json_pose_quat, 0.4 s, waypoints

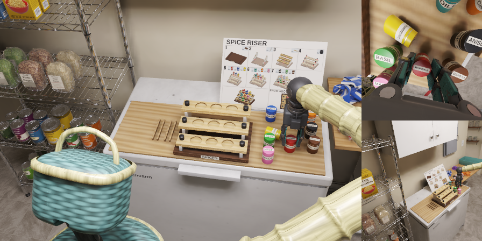R 692 -499 70, -1 0 -100, -11 -99 0, 39. Camera -277 -271 1077, 72 14 -68, 11 -99 -8
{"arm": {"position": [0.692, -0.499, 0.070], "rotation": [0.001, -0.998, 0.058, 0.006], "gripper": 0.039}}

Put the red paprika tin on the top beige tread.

{"arm": {"position": [0.697, -0.484, 0.153], "rotation": [0.000, -0.998, 0.058, 0.006], "gripper": 0.036}}
